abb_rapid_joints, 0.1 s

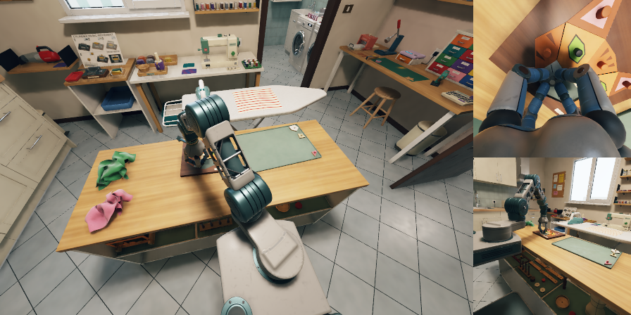R joints -25 0 38 99 0 43 111, 586 242 39, 0 0 -100, 6 -100 0, 23, tips 0 -21 158, 20 0 158, 0 21 158, -21 0 158. Torso joints 566. Base. Camera 14 147 752, 61 -13 -78, -21 -98 0
MoveAbsJ [-24.7,0.1,37.5,98.8,-0.2,43.3,111.4], vmax, fine, tool0;
g_MoveTo 22.6;
Set_thumb [0.0,-20.8,157.7];
Set_index [20.5,0.0,157.6];
Set_middle [0.0,20.7,157.5];
Set_ring [-20.7,0.0,157.6];
Set_torso [565.8];
Set_base [0.0,0.0,0.0];

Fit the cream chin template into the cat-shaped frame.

MoveAbsJ [-24.7,0.1,37.0,98.8,-0.1,43.9,111.4], vmax, fine, tool0;
g_MoveTo 22.5;
Set_thumb [0.0,-21.1,157.4];
Set_index [20.3,0.0,157.8];
Set_middle [0.0,20.6,157.4];
Set_ring [-21.5,0.0,157.6];
Set_base [0.1,0.0,0.0];
